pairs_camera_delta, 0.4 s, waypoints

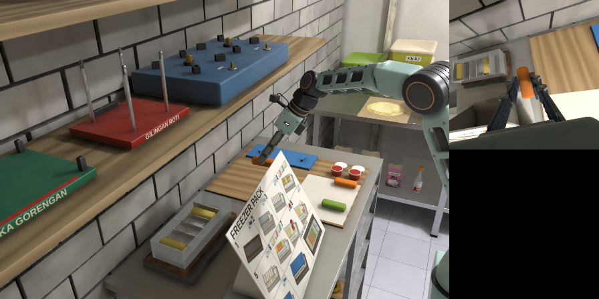R 130 17 1272, -45 72 53, 41 -36 84, 30. Base. Camera 825, -5 -89 -46

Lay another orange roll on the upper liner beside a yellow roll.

position x=-119 y=+47 z=-71 rotation rx=+1.2 ry=+0.4 rz=+4.2 grip=-29
